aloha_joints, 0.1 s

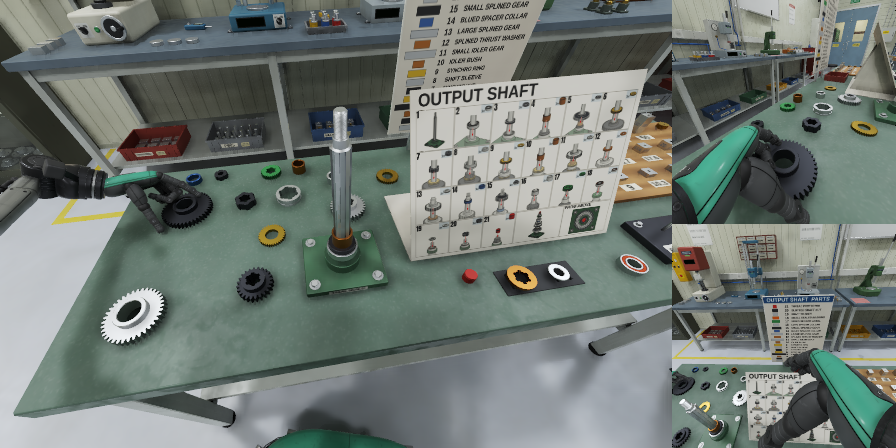R joints 124 69 -61 93 -71 86 -132, 502 -258 461, 0 61 -79, 100 0 0, 96, tips 15 -12 123, 21 106 124, 4 106 125, -13 107 122, -28 104 102. L joints 58 57 -35 46 122 -80 -44, 567 427 20, -16 -61 -78, -90 42 -14, 68, tips 15 10 124, 15 -102 124, 7 -43 74, -10 -40 66, -21 -39 59. Torso joints 156. Base. Camera 192 10 432, 66 9 -75, 11 -99 -3
[1.015, 0.997, -0.608, 0.807, 2.125, -1.393, -0.774, 0.71, 0.015, 0.010, 0.124, 0.015, -0.102, 0.124, 0.007, -0.043, 0.074, -0.010, -0.040, 0.066, -0.021, -0.039, 0.059, 2.171, 1.199, -1.068, 1.625, -1.235, 1.498, -2.312, 1.00, 0.015, -0.012, 0.123, 0.021, 0.106, 0.124, 0.004, 0.106, 0.125, -0.013, 0.107, 0.122, -0.028, 0.104, 0.102, 0.156, 0.000, 0.000, 0.000]

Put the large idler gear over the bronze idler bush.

[1.015, 0.997, -0.608, 0.806, 2.126, -1.392, -0.775, 0.59, 0.015, 0.003, 0.125, 0.015, -0.093, 0.125, 0.007, -0.043, 0.074, -0.010, -0.040, 0.065, -0.021, -0.039, 0.059, 2.171, 1.199, -1.068, 1.625, -1.235, 1.498, -2.312, 1.00, 0.015, -0.012, 0.123, 0.021, 0.106, 0.124, 0.004, 0.106, 0.125, -0.013, 0.107, 0.122, -0.028, 0.104, 0.102, 0.156, 0.000, 0.000, 0.000]
